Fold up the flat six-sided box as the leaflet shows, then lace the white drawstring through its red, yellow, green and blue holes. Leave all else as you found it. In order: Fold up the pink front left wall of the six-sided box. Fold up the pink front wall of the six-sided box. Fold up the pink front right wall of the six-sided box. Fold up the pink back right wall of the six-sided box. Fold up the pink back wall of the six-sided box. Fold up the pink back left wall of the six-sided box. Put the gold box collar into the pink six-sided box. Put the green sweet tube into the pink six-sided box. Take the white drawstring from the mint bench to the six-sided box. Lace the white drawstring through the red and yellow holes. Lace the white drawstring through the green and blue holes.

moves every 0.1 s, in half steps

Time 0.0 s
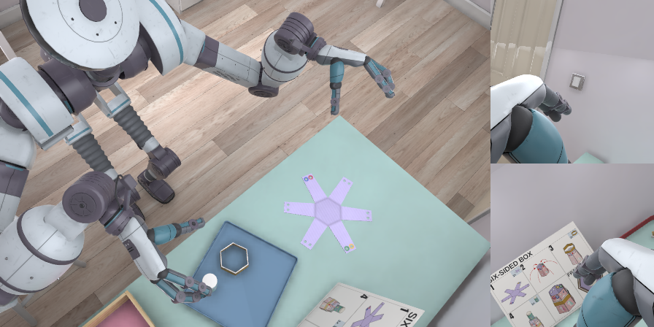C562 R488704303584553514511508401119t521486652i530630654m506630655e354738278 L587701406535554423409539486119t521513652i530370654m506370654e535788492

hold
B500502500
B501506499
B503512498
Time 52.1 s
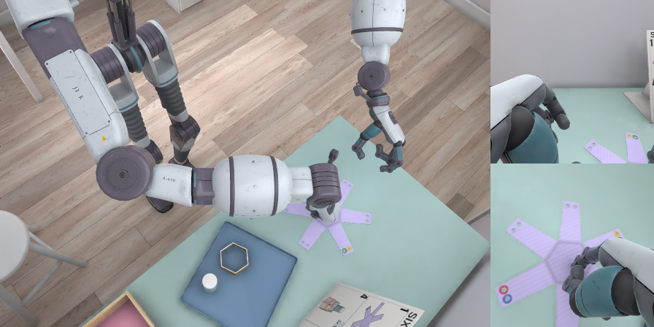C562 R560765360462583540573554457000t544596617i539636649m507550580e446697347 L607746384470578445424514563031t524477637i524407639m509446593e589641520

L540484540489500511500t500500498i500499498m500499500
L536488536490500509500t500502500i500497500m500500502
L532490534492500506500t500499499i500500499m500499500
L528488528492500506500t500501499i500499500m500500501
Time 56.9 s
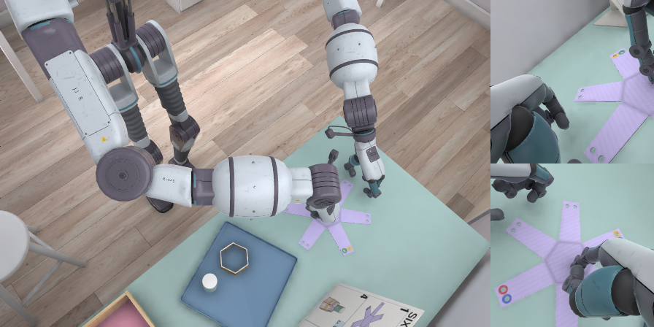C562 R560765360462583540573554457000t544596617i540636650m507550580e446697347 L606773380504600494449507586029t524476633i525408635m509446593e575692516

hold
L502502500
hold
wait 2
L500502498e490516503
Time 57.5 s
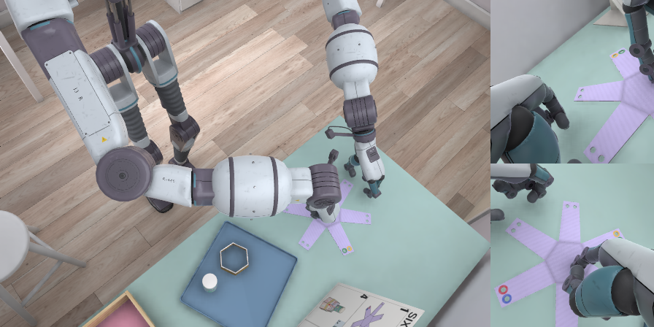C562 R560765360462583540573554457000t544596617i540636650m507550580e446697347 L606774380504600494449507586029t524476633i525408635m509446593e575692516

Le478536505
Le470550506
Le466554506
Le464556502
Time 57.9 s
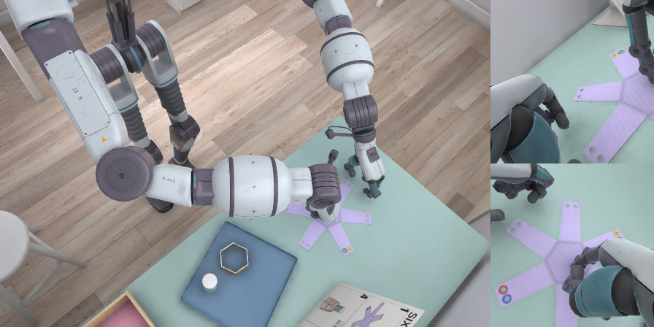C562 R560765360462583540573554457000t544596617i540636650m507550580e446697347 L606774380503600494449507586029t524476633i525408635m509446593e570701517

L500502498e462556500
Le458556497
Le456556495
Le453554491
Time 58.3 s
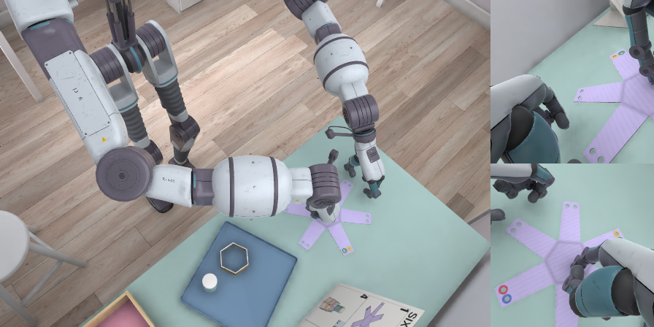C562 R560765360462583540573554457000t544596617i540636650m507550580e446697347 L606774380503600494449507586029t524476633i525408635m509446593e561713516

Le451556487
Le449556483
Le445554479
L500502498e442552473
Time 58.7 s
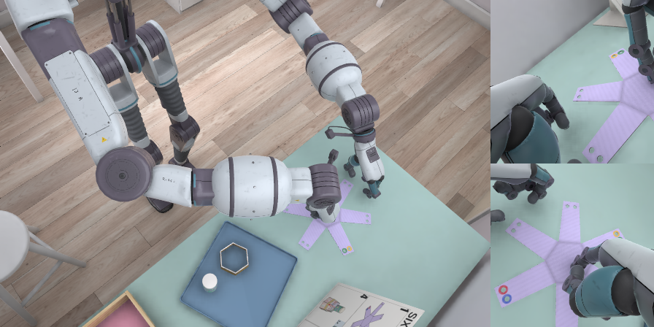C562 R560765360462583540573554457000t544596617i540636650m507550580e446697347 L606774380503600493449507586029t524476633i525408635m509446593e551724513

Le442550469
Ri500501500 L498504498e440548466
Le440546462
Le437542456
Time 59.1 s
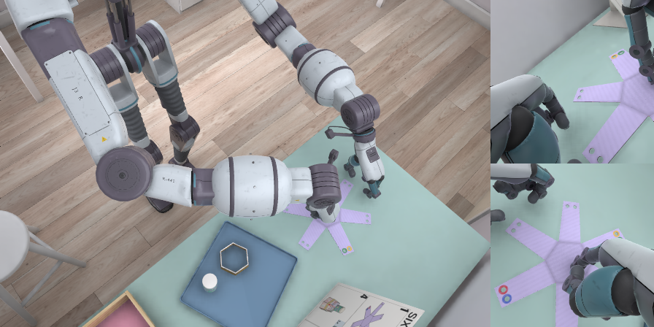C562 R560765360462583540573554457000t544596617i540636650m507550580e446697347 L606774380503600493449507586029t524476633i525408635m509446593e538734506

Le441536455
hold
hold
Le496502496
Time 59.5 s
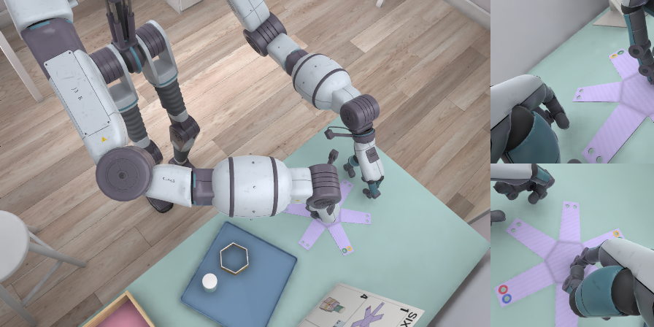C562 R560765360462583540573554458000t544596617i540636650m507550580e446697347 L606774380504600494449507586029t524476633i525408635m509446593e531739500

hold
hold
R498500500502500506500 L500506496
R498492500504500508500 L502514494
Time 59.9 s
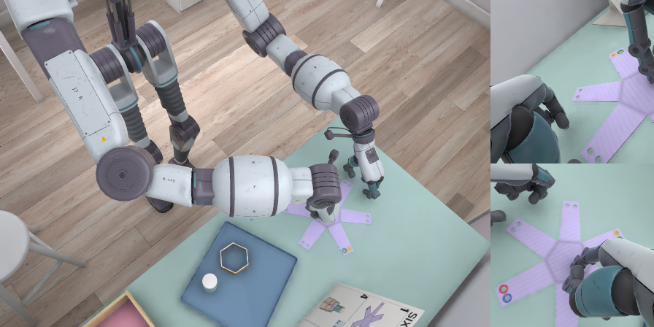C562 R559764360461583540572555458000t544596617i540637650m507550580e446697347 L606775379504600494449507586029t524476633i525408635m509446593e530739500

R496492494i500501499 L502516496
R493496488i500499500 L500510498
R491506490 L498508500
R496512498500500502500 L498508502
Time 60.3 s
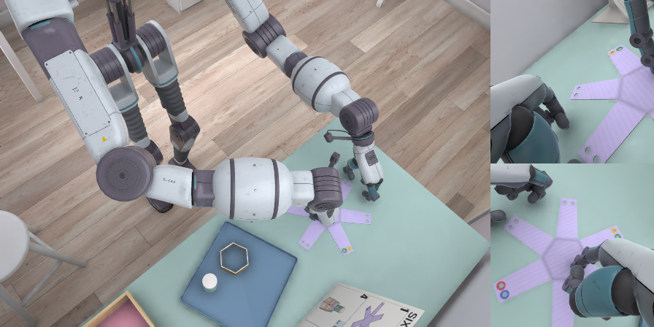C562 R558764358459581541571557458000t544596617i540636649m507550580e446696346 L606777379504600494449507586029t524476633i525408635m509446593e530739499

R500512500
R500510500 L500506500
hold
hold
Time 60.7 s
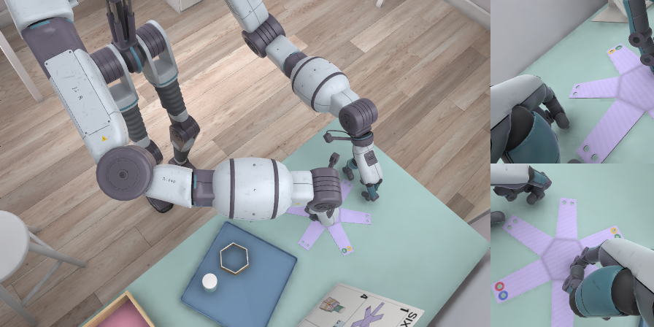C562 R559764358460582541571556458000t544596617i540634650m507550580e446696347 L606778379504600494449507586029t524476633i525408635m509446593e529739499

Ri500502499
R498508502
Ri500503499
hold
L502500500
Ri501503499 L502498500
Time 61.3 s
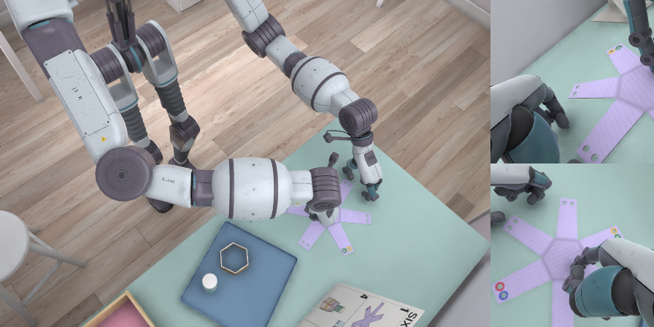C562 R559764358460582541572556458000t544596617i540635650m507550580e446696347 L606777379504600494449507586029t524476633i525408635m509446593e529739499

Ri501504499
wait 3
R498510500
Ri501505498
R498510502
hold
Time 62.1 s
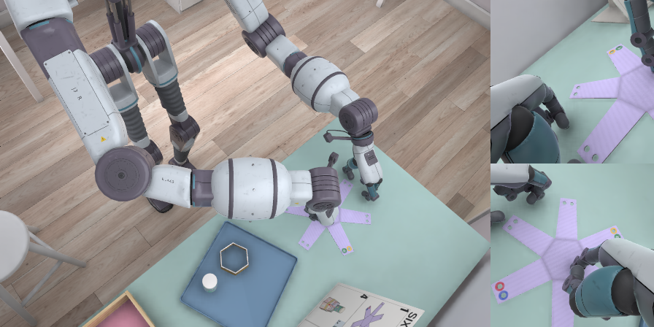C562 R558764358460582541572555458000t544596617i540635650m507550580e446696346 L606777379504600494449507586029t524476633i525408635m509446593e529739499

hold
Ri501506497
L498502496
Ri502506497 L496502492
L495502490
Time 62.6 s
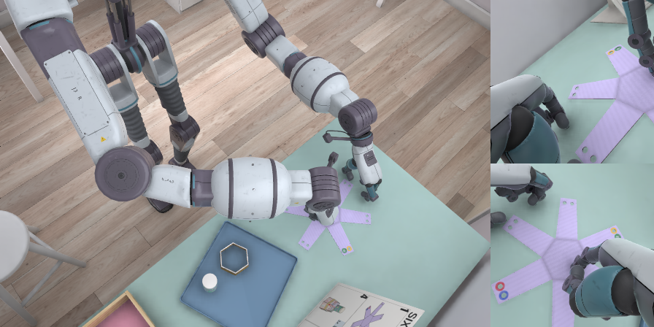C562 R558764358460582540572555458000t544596617i540635650m507550580e446696346 L605777379504600494449507586029t524476633i525408635m509446593e529740499

R498510500 L495500490
L495500490
L495502490
Ri501506498 L495502490
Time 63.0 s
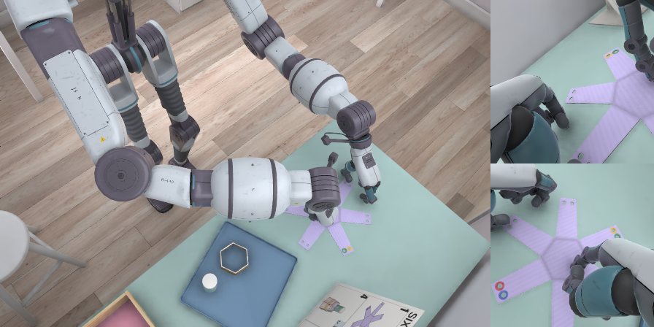C562 R558764358460582540572555458000t544596617i540635649m507550580e446696346 L604777377504600494449507586029t524476633i525408635m509446593e529740498

L495502490
hold
L500502498
Ri501507497
hold
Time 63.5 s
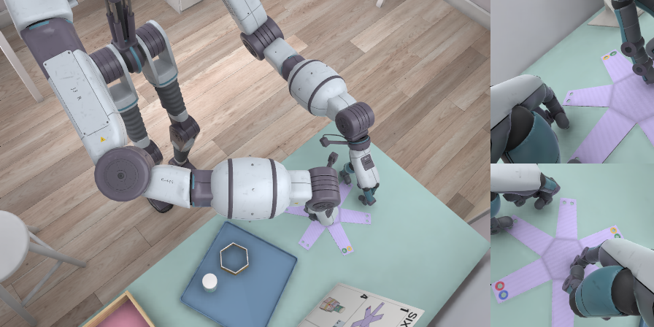C562 R558764358460582540572555458000t544596617i540636650m507550580e446696346 L603777376504600494449507586029t524476633i525408635m509446593e528740497

hold
L500502496500498500500
L498502492
L498502492
L500500496
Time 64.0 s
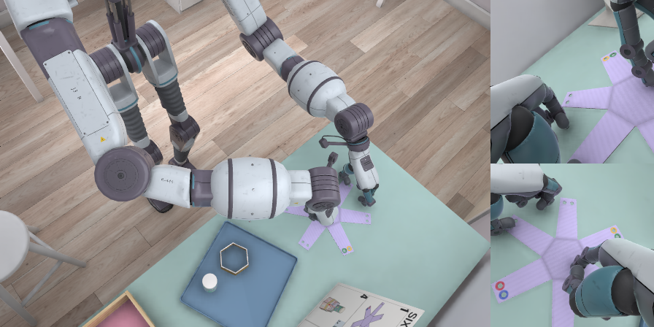C562 R558764358460582540572555458000t544596617i540636650m507550580e446696346 L602777375504600494448507585029t524476633i525408635m509446593e528740496

L500498498
L500496498
L500492498
L500488496
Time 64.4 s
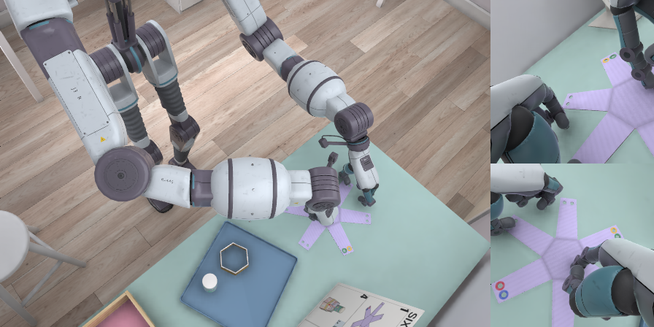C562 R558764358460582541572555458000t544596617i540636650m507550580e446696346 L602776374504600494448507585029t524476633i525408635m509446593e528740496

L500482494
L498476492498500500500
R500512502 L493470490492500496500
Ri501507497 L489464489486500493500
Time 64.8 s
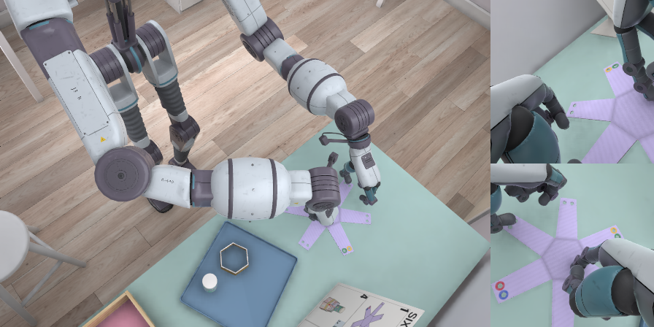C562 R558764358460582541572555458000t544596617i540636650m507550580e446696346 L601771373504600492448509585029t524476633i525408635m509446593e528740496

Ri501508497 L487458485478500495500
L485456481470498498500
L481458477464498500500
Ri502508497 L478462475464498500500
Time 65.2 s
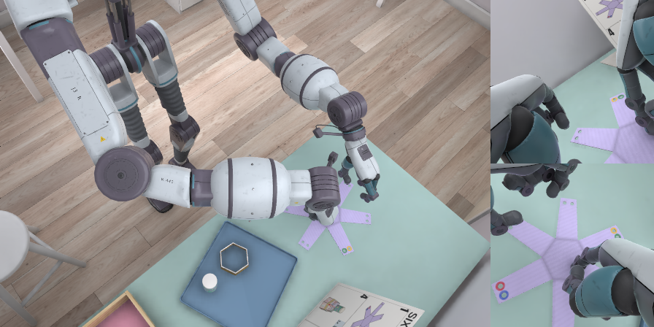C562 R558764358461583540572555458000t544596617i540636650m507550580e446697346 L597761368508595471448529580029t524476633i525408635m509446593e522743499

L487478483476498499500
L498494492
R500512500
hold
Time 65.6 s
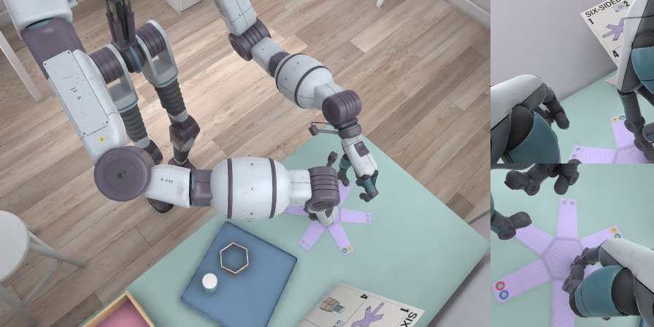C562 R558764358461583540572555458000t544596617i540636650m507550580e446697346 L595757366508592461447537577029t524476633i525408635m509446593e518745500

hold
hold
Ri502509496 L502504498
hold
L502504498
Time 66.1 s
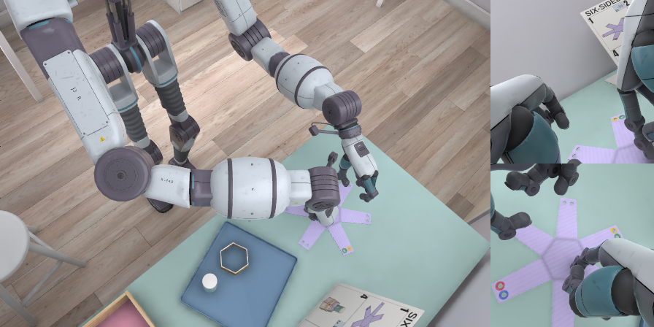C562 R558764358461583540572555458000t544596617i540636650m507550580e446697346 L595757366508592461447537577029t524476633i525408635m509446593e518745500

hold
hold
L513514513512502501500
L528526528524502505500
Ri502509496 L538532540532502506500
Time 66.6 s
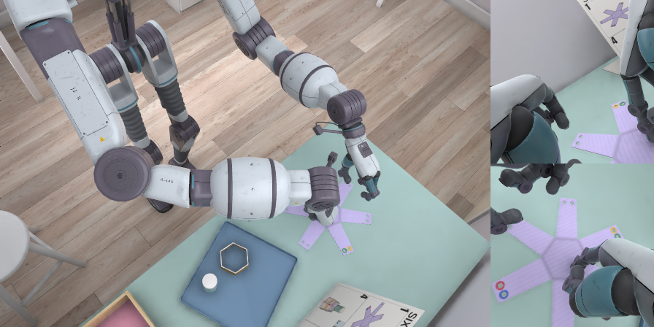C562 R558764358461583540572555458000t544596617i540636650m507550580e446697346 L599761370506596472448527581029t524476633i525408635m509446593e522743500

L541538544536502506500
L536536538532502504500
L528538528526502504500
Ri502509495 L517542517516502503500
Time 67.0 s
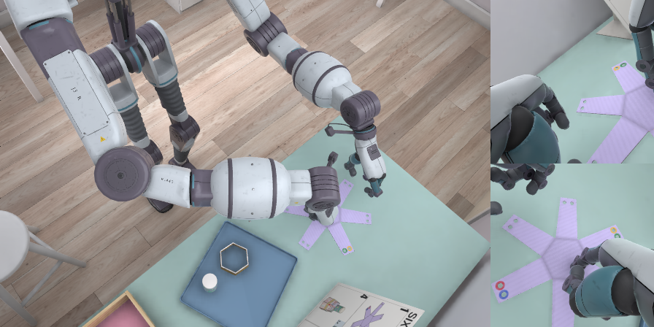C562 R558764358461583540572555458000t544596617i540636650m507550580e446697346 L605769378503600493448508585029t524476633i525408635m509446593e531738500

L510544507
L504530502
Ri502507497
Ri501507497
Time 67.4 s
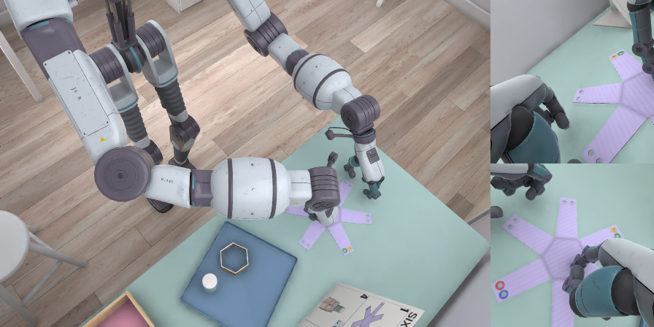C562 R558764358461583540572555458000t544596617i541636649m507550580e446697346 L606774379503600494449507586029t524476633i525408635m509446593e531738500

hold
L500506500
Ri501506498 L502514498
L504524498
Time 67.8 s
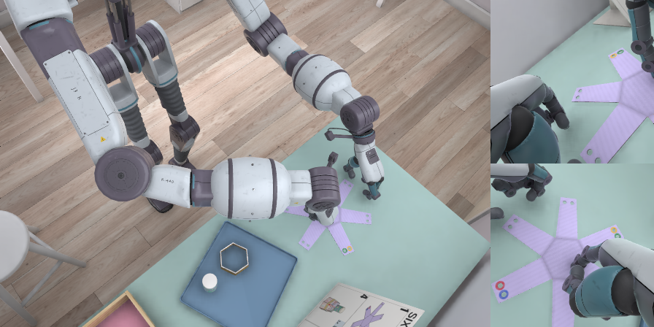C562 R558764358460582540572555458000t544596617i540636649m507550580e446697346 L606775379503600494449507586029t524476633i525408635m509446593e531739500

L504522498502500498500
Ri501506498 L502516498
L502508498500500500500
hold
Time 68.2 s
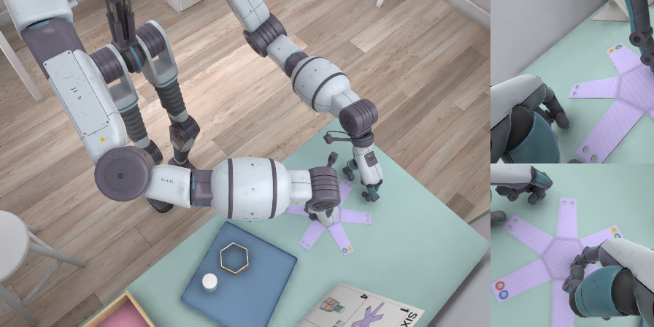C562 R558764358461583540572555458000t544596617i540636649m507550580e446697346 L606778379504600494449507586029t524476633i525408635m509446593e531739499

Ri501507498
hold
hold
Ri501508497 L502508498
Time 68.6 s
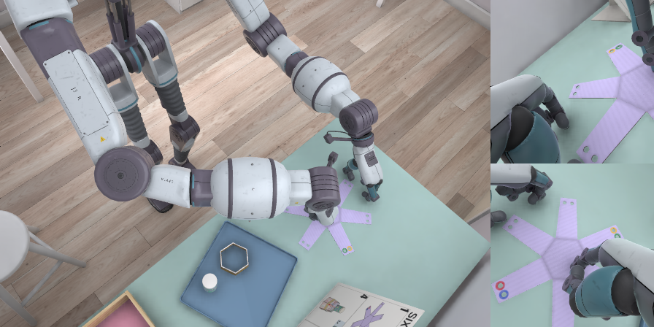C562 R558764358461583540572555458000t544596617i540636650m507550580e446697346 L606778379504600494449507586029t524476633i525408635m509446593e531739499

Ri502509496 L502512498
Ri501507497 L502502500
hold
Ri501507496
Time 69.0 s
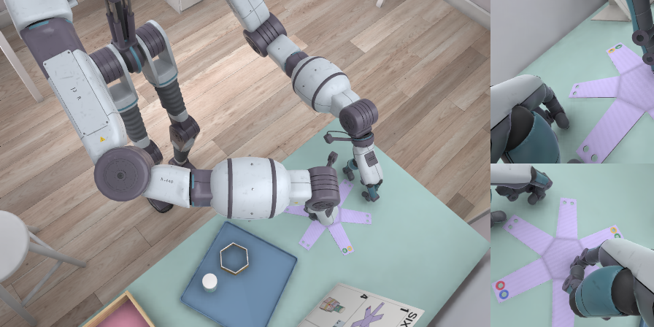C562 R558764358461583540572555458000t544596617i540636650m507550580e446697346 L606778379504600495449507586029t524476633i525408635m509446593e531739499

hold
Ri502509495
Ri501508496
hold
Ri501507498 L498502496
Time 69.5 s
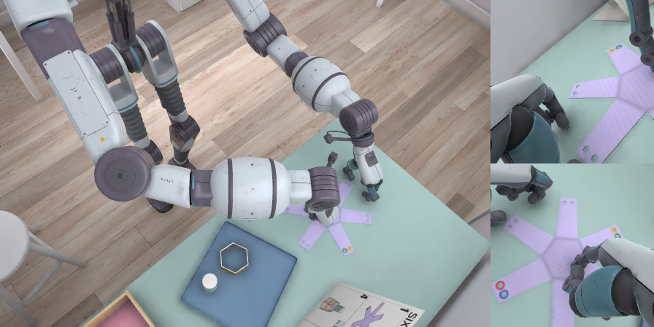C562 R558764358461583540572555458000t544596617i540637649m507550580e446697346 L606778379504600494449507586029t524476633i525408635m509446593e531739499

Ri501506498 L496502492
L495504490
Ri501507497 L495504488
L502502500
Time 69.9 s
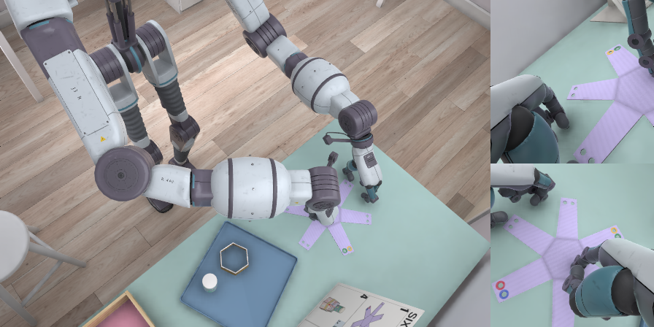C562 R558764358461583540572555458000t544596617i540636649m507550580e446697346 L605778378504600494449507586029t521476633i525408635m509446593e530739499

Lt503500500
hold
Lt501500500
hold
Ri502507498
hold
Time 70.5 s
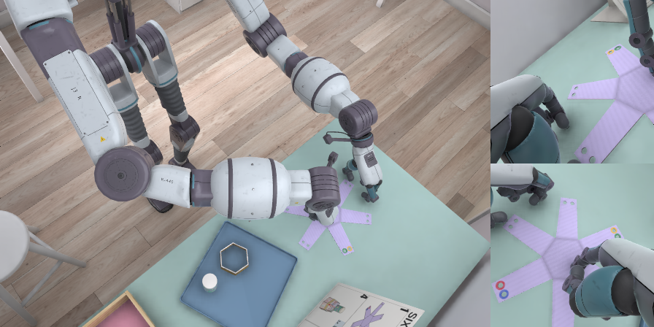C562 R558764358461583540572555458000t544596617i540636650m507550580e446697346 L605778378504600494449507586029t524476633i525408635m509446593e530739499

L500504496
Ri502505497 L498504492
Ri501504498 L495504490t502500500
Ri501505497
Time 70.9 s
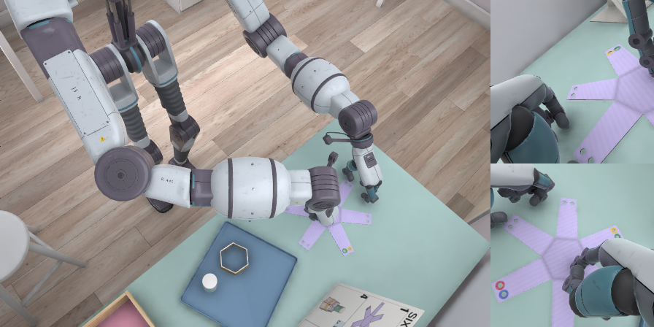C562 R558764358461583540572555457000t544596617i540636650m507550580e446696346 L605778378504600494449507586029t522477633i525408635m509446593e530739499

Ri502508496 L498500492t504500500
Ri502508496 L498498494
L496492492t505499500
L496488492
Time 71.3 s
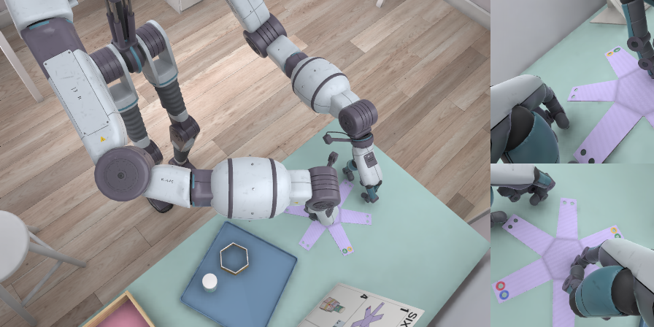C562 R558764358461583540572555457000t544596617i539637649m507550580e446697346 L605776377504600494449507586030t522477634i525408635m509446593e530739499

Ri503507497 L495484490498498500500t506499500
L493480488t506499499
L489472487494498496500t507499499
L487464483488498495500
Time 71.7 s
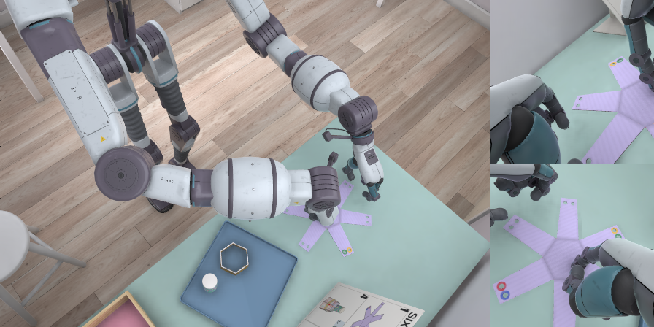C562 R558764358461583540572555457000t544596617i540637649m507550580e446696346 L603771376505599491449511585029t527476633i525408635m509446593e530739499

Ri503505498 L485460481480498495500t503500500
L485454481470498498500t497501500
L481458479464498498500t496501500
L478460475462498498500
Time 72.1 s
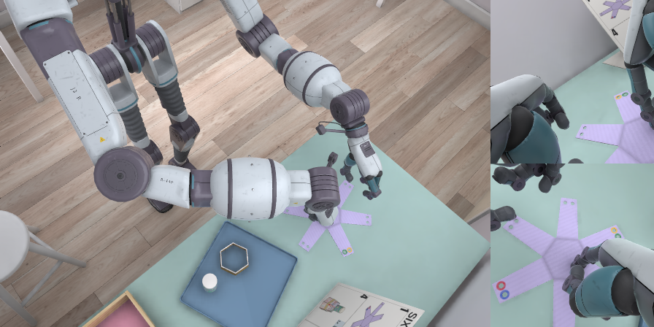C562 R558764358461583540572555457000t544596617i540637649m507550580e445697346 L599761370508595469448530580029t525476633i525408635m509446593e525742502

L485474481474498500500
R498510502i503504498
hold
L502504500
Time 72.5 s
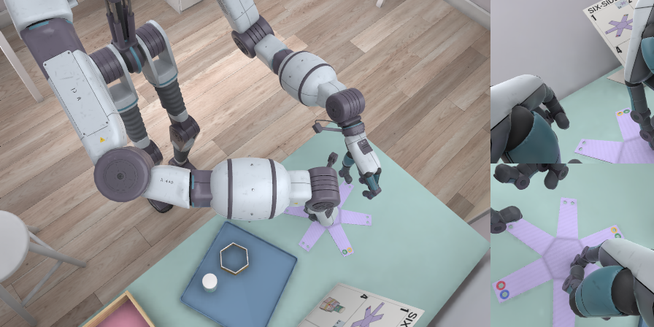C562 R558764358461583540572555457000t544596617i541637649m507550580e445696346 L598758368508592462448537577029t524477633i525408635m509446593e521744503

Ri502503499
L506508506508500500500
L513514513518500497500
R500512504i501503499 L521522519528502496500
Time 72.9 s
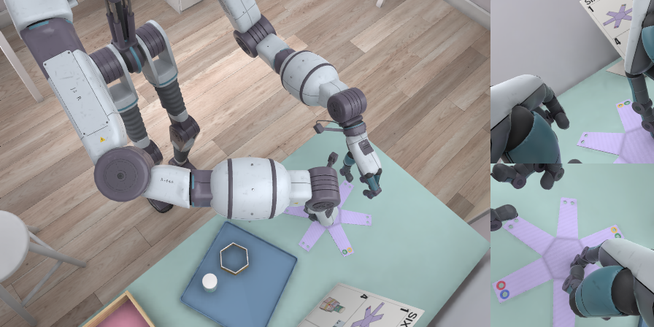C562 R558764358461583540572555457000t544596617i541637649m507550580e446696346 L600760371510595470449531580029t524477633i525408635m509446593e523743503

Ri501502499 L526528525534502496500
L526528527536500494500
L524528525534500494500
L519530519528500496500
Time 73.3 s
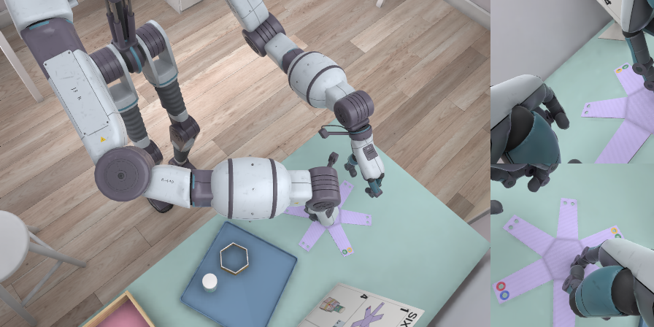C562 R559764358461583540572555457000t544596617i540637649m507550580e446696346 L605766377514599493450513586029t524477633i525408635m509446593e530739500

L515532513520500497500
Ri502502499 L508540508
L504544504504500500500
L502532502
